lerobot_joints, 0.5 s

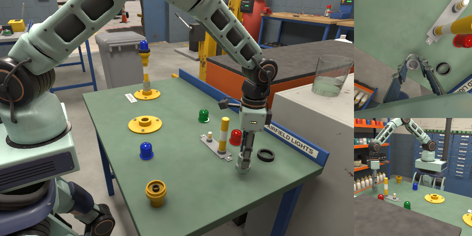R joints 30 48 13 86 -13 46 -154, 561 -208 878, 2 0 -100, 62 78 1, 37. Torso joints 381. Base. Camera 108 -612 1335, 41 77 -49, 88 -47 0
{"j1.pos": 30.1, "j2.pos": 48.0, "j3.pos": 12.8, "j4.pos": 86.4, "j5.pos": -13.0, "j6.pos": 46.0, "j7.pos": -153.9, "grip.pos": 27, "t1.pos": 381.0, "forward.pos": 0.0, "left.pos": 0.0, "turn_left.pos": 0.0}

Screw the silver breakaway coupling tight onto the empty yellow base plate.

{"j1.pos": 29.9, "j2.pos": 35.7, "j3.pos": 18.4, "j4.pos": 109.0, "j5.pos": -17.6, "j6.pos": 37.5, "j7.pos": -159.1, "grip.pos": 20, "t1.pos": 381.1, "forward.pos": -0.2, "left.pos": -0.2, "turn_left.pos": 0.0}
